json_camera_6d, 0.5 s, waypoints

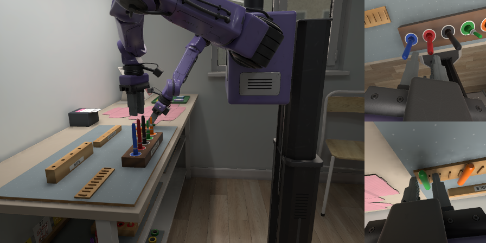R -158 5 1311, -55 78 30, -14 26 -95, 26. L -153 -35 894, 2 96 27, 50 -24 83, 24. Base. Camera 1183, -3 -96 -26
{"right": {"position": [-0.158, 0.005, 1.311], "rotation": [0.826, 0.563, 0.031, -0.142, 0.261, -0.955], "gripper": 0.026}, "left": {"position": [-0.153, -0.035, 0.894], "rotation": [-0.863, -0.115, 0.492, 0.505, -0.241, 0.829], "gripper": 0.024}, "base": [0.000, 0.000, 0.000]}

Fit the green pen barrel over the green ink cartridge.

{"right": {"position": [-0.158, 0.003, 1.311], "rotation": [0.826, 0.563, 0.031, -0.142, 0.261, -0.955], "gripper": 0.000}, "left": {"position": [-0.153, -0.035, 0.894], "rotation": [-0.863, -0.115, 0.492, 0.505, -0.241, 0.829], "gripper": 0.024}, "base": [0.000, 0.000, 0.000]}
